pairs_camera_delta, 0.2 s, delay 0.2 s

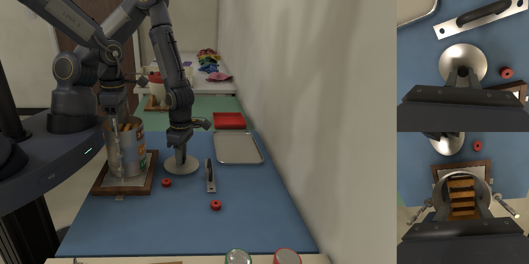R -240 -13 763, -1 89 45, 2 45 -89, 61. L -59 95 867, -1 89 45, -35 42 -84, 25. Base. Camera 502, 1 -89 -45

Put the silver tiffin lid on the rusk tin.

R: position x=+0 y=-14 z=-7 rotation rx=+0.0 ry=+0.0 rz=-0.1 | L: position x=+0 y=-12 z=-6 rotation rx=+0.1 ry=+0.0 rz=-0.1 grip=-25
